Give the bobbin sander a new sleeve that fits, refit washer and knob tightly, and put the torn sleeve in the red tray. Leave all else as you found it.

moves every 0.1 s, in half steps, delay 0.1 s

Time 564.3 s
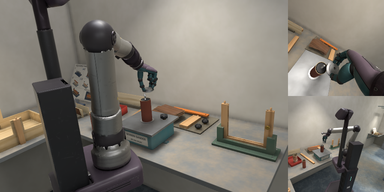C519 R496586540502600504576496565034t515521624i524570625m506570625r490543556l478542551e465515430

R481526525
R492518509
hold
hold
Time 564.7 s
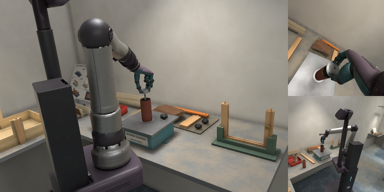C519 R493590545502600504576496565034t514521624i524570625m506570625r490543556l478542551e462513438

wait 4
R502500496
hold
hold
hold
R500500497
R500504497
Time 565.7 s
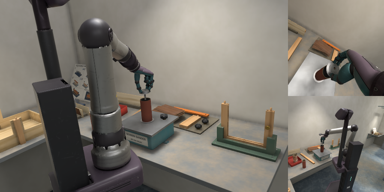C519 R493590545502600504576496565034t514521624i524570625m506570625r490543556l478542551e462513438

R500506497
R500510497
R500510497
R500512497
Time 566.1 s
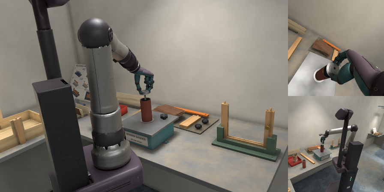C519 R493592545502600504576496565034t514521624i524570625m506570625r490543556l478542551e462513439

R500508497t502514497
Rm500495499
hold
hold
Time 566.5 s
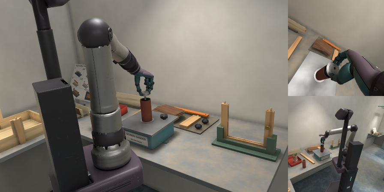C519 R493593545502600504576496565034t515521624i524570625m506570625r490543556l478542551e462513439

R500510497
R500520497
R500528497
R500530497
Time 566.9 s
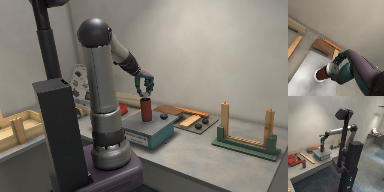C519 R493595545502600504576496565034t515521624i524570625m506570625r490543556l478542551e462513440

R500526497
R500520497i500494499m500494498
hold
hold
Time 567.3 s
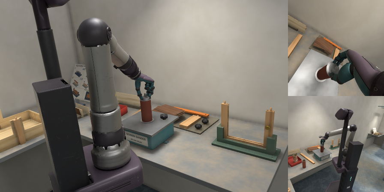C519 R493599545502600504576496565032t516523624i524570625m506570625r490543556l478542551e461513442

Rt500513497i499493499m500493498
Rt500515497i499492499m500492498
Rt500517496m500491498
Ri499492498
Rt500508499i499496499m500496499
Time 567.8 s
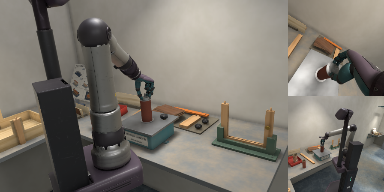C519 R493599545502600504576496565031t515523624i524569626m507570625r490543556l478542551e461513442

Rt500499500i499500500m500500499
Rt500498500i500503500m500502500
Rt500496500i500504500m500504500
Rt500496500i500504500m500504500
hold
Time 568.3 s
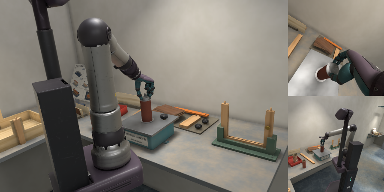C519 R493599545502600504576496565037t515521624i524573626m507573625r490543556l478542551e461513442

Rt500496500
hold
hold
Ri500502500r500499501l500500501
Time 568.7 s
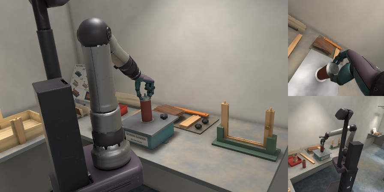C519 R493600545502600504576496565042t515518624i524574626m507575625r490543556l478542551e461513442

Rt500500501l500499501
Rt500501500
hold
Rm500501500
R499496498t500501500
R499478498
R502456499t500494500i500506499m500507500r500499502l501500502
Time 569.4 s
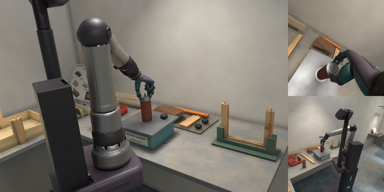C519 R493599544502600504576496565042t515518624i524576626m507575625r490542557l478541552e461513442

R503440498500490500500t500492500i500507499m500507500r500500504l500500503
R508436497500478500500i500506500r500499503l500499503
R520444497498468501500r500499506l501498503
R537454499498460501500l501498503
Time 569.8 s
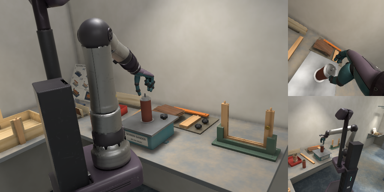C519 R493591545502600504573496568055t515512624i524583625m507582625r490542560l478540555e462513438

R553472499498456501500r500499505l501499503
R560486498498454501500r500500502e508500504
R562504497498454501500e505498519
R562516497499454498500l500501501
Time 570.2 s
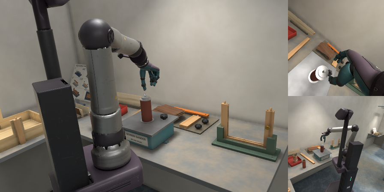C519 R502586545499600503552498585057t515511624i524583626m507582625r490540566l479538558e464513437

R554530498499454498500
R547540498499454498500
R537548499499454498500e443500609
R530552499502454499500e451506618
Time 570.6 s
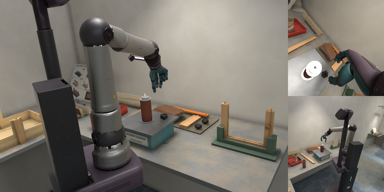C519 R510592544499600500528500596057t515511624i524583626m507582625r490540566l479539559e458513450

R523556500502456499500e473512611
R517560499502454499500e492516606
R513562500502454499500
R509564498502456499500
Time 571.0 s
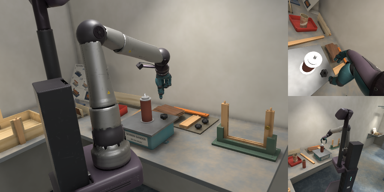C519 R514601544500600500502500600057t515511624i524583626m507582625r490540566l479539559e455515468

R504570499502466499500
R500574497500478500500
R500568497
R499556496
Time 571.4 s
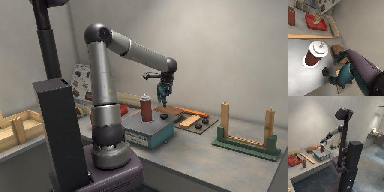C519 R515613545500600500484500599057t515511624i524583626m507582625r490540566l479539559e458518479

R499536496e504512528
hold
hold
hold
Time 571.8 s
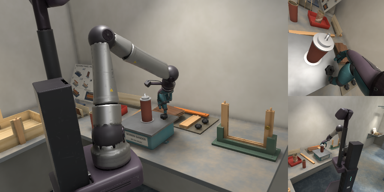C519 R515619544500600500483500599057t515511624i524583626m507582625r490540566l479539559e459520482

R499498498
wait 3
R499498498
hold
hold
R500512497t500506500i500495499m500495500
R502526496i500495499
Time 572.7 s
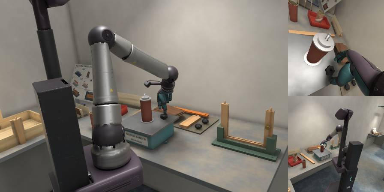C519 R515619545500600500483500599057t515511624i524583626m507582625r490540566l479539559e459520482

R501536494i500495500m500495500
R499536496i499499500m500499500
R500530497t500509499i499495500m499496499r500500499l500500499
R500524497t500503500i500498500m500498500r500500501l501500500
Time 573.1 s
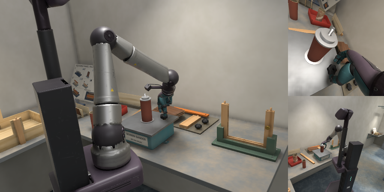C519 R515624544500600499483501599046t516516624i524578625m507577625r490540566l479539559e460521485

Rt500511499i500494500m500494499r500500498l500500499
Rt499496501i500501501m500501501r500500501l500500501
hold
Rt500496501i500501500m500496501
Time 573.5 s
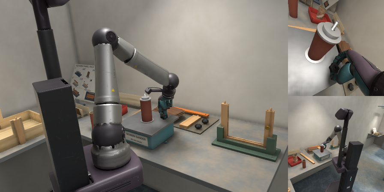C519 R515627544500600500483500599035t515523624i524574625m506573625r490540565l479539559e461522487

R499500498m500495500
Rm500494500
Rm500494500
Rm500494500
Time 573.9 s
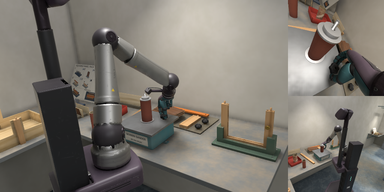C519 R515628544500600500483500599039t515519625i523575625m506570626r490540566l478539560e461522487

Rm500494500
Rt500506499i500498500m500498499
Rt501515497i500494499m500495497r500500498l501500498
Rt501524494i499490498m500492495r500500497
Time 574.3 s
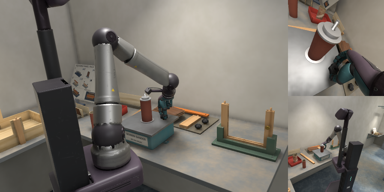C519 R515628544500600500483500599036t515520625i523574625m506566626r490540566l478539560e461522487

Rt501523494i499490498m499488495l501500497
Ri499491498m499485494r500500497
Rt500517496i499493499m499487496r500500497l501500497
Rt500514497i500496499m500489496r500500497
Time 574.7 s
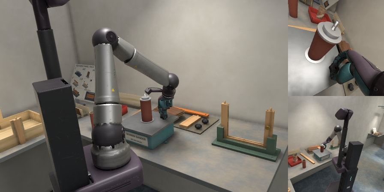C519 R515628544500600500483500599030t516523624i523570625m506567625r490540563l479539557e461522487

Rr500500497l500500498
Rr500500497l500500498
Rl500500498
Rt499515497r499501498l500501498
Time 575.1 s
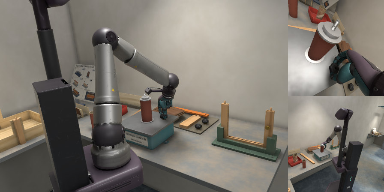C519 R515628544500600500483500599031t516523624i524570625m506567625r491540559l479539554e461522487

R500486497
R500468497
R500438497r500501499l500501499e484484464
R498408497e479478448
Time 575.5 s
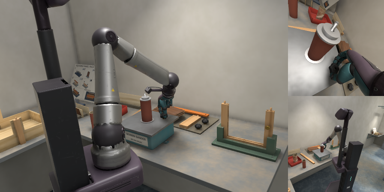C519 R515626544500600500483500599031t515523624i524570624m506567625r490541558l479540552e461521486

R496384498500492500500e479474438
R495370497500482500500r500501499l500501499e488478440
R490366497500472500500e495482445
R478366497500464500500t500518496i499495500m500488496r500501499e497486451
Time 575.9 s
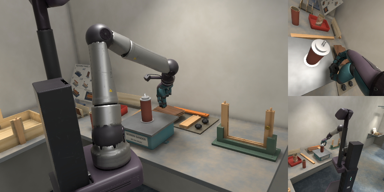C519 R514606545500600500477500597031t515523624i524570624m506567625r490542556l478542551e457517474

R455380498500460500500t501520495i499494499m500487495
R432400498500460500500t501522494i499493499m499486495
R413432497500462500500
R403466497498466501500i499493498
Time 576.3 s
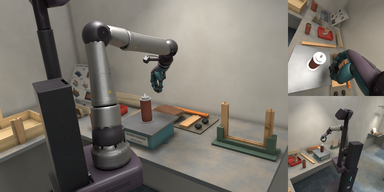C519 R507587545500600500456500590030t515523624i524570625m506567626r490542556l478542551e457514464

R415498499498472501500t500514497i499496499m500489496
R440522499500480503500
R468526498501488502500i499497499
R486518498
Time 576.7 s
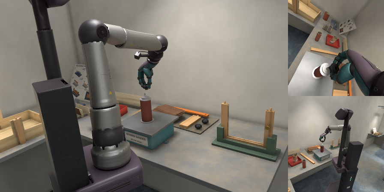C519 R494587545500600499443500582031t515523624i523570625m506567626r490542556l478542551e456514460

hold
hold
R500500497
hold
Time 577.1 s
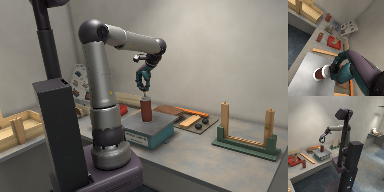C519 R493588545500600500442500581031t515523624i523570625m506567626r490542556l478542551e456514460

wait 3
R499500496
hold
hold
R500498497
hold
hold
R500500497
R499504496t499515496
R499508496
R499510496
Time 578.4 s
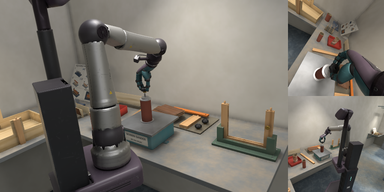C519 R493589545500600500442500581031t515523624i523570625m506567626r490542556l478542551e456514461

R500510497
R500510497
R500508497
hold
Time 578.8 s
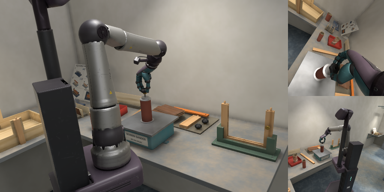C519 R493591545500600500442500581031t515523624i523570625m506567626r490542556l478542551e456514461

hold
hold
R500504497
R500508497
R500512497
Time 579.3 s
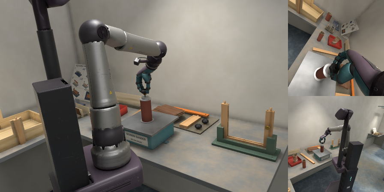C519 R493592545500600500442500581031t515523624i523570625m506567626r490542556l478542551e456514462

R500512497500506500500
R500510497500536500500
R500506497499570498500
R501502494499592498500t499516497i499496500m500488496
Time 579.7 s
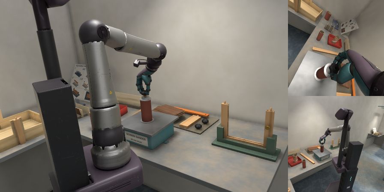C519 R493594545500600500451500587031t515523624i523570624m506567626r490542556l478542551e457513456

R500502497500594500500t499518496i499494499m500487495
R500502497502590499500t500519495i499493499m500485495
R500502497502584499500t500520494i499492498m500484494
R500500497502582499500e500502462
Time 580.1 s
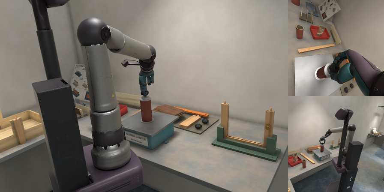C519 R493594545499600499501501600030t515524624i524570625m506568626r490542556l478542551e461513441

R500500497502582499500
R500500497499582498500
R500500497500564497500e484500505
R500500497500540497500
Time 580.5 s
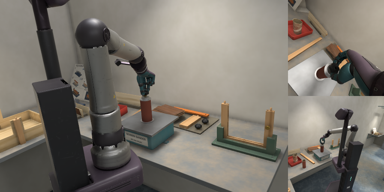C519 R493594545499600500541501591030t514524624i524570625m507568626r490542556l478542551e460513438

Rt502521495
R500500497500506500500t502517496i499495499m499486495
Rt502520495i499494499m499485494
Rt502521494i499493498
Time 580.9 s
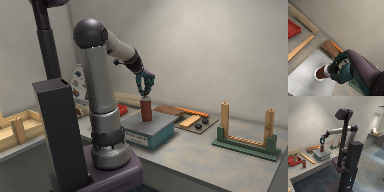C519 R493594545500600500556500583030t515523624i524570625m506567626r490542556l478542551e458513439

R500500497t501515496i499495499m500489496
Rt500504499i500499500m500497499
Rt500499500i500502500m500501500
Rt500497500i500504500m500503500
Rt500495500i500506500m500506500r500500501
Rt500487500i500515500m500516499r500498503l500499501
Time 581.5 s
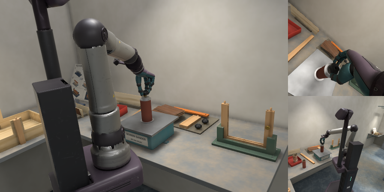C519 R493594545500600500556500583035t515521624i524573625m506570626r490542556l478542551e458513439

Rt500490500i500510500r500498506l501498505
Ri500505500m500508499r500499504l500498504
Rt500499500m500501500r500500503l501498506
Rr500500502
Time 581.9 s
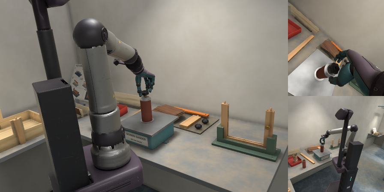C519 R493594545500600500556500583058t515510624i524583625m506584625r490541561l478539555e458513439

R503498500l501500504
R511498511r500500502l500500502
R516496523r500500502
R506498533500494500500r500500502
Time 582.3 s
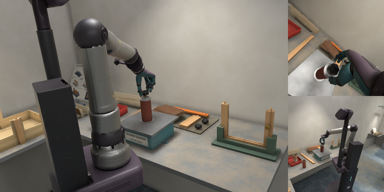C519 R494594546500600500556500583057t515511624i524583625m506583625r490541564l479539559e458513441

R491498537500488500500r500500502
R489498541500484500500
R495498545500484500500t502506500
R509498544501484502500t502509500
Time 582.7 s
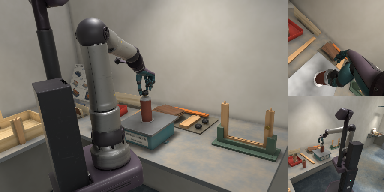C519 R493594553500600499550501587065t516503624i524583625m506583625r490540566l479539559e459513448

R523498538503482500500t500512500
R534500524503482500500t497512500
R540500509502482499500t495509500
R538500490500482500500t493504500
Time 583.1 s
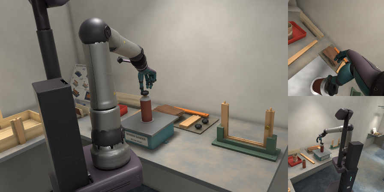C519 R497594559500600500541500591052t519516624i524583625m506583625r490540566l479539559e460513453

R531500475500482500500
R519500462500482500500t494497500
R504500456500482500500t496495500
R488500456500482500500t497492500
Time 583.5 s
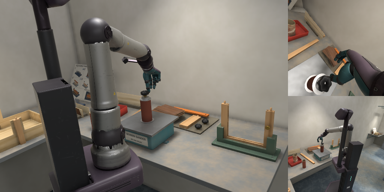C519 R501593555500600500532500595049t512520624i524583625m506583625r490540566l479539559e460513451

R475502459500482500500t499490501
R464502467500482500500t502489501
R455502479500482500500t504490501
R451500496500482500500t507493500
